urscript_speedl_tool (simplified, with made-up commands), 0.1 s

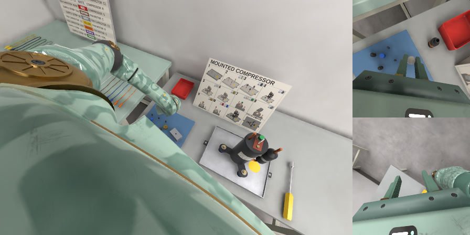R 579 429 -209, 9 93 -35, -96 -1 -28, 55. L -65 663 457, -19 85 50, 93 0 36, 19. Base. Head 44 59. Camera 749, 0 86 51, 100 0 0

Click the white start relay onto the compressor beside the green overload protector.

right: speedl(in_tool([0.000, 0.000, 0.000, 0.00, 0.00, 0.00]), a=5)
right: rq_move(128)
left: speedl(in_tool([-0.020, 0.043, -0.123, -0.12, 0.01, 0.23]), a=5)
left: rq_move(254)
set_base([0.000, 0.000, 0.00])
set_head([0.00, 0.00])
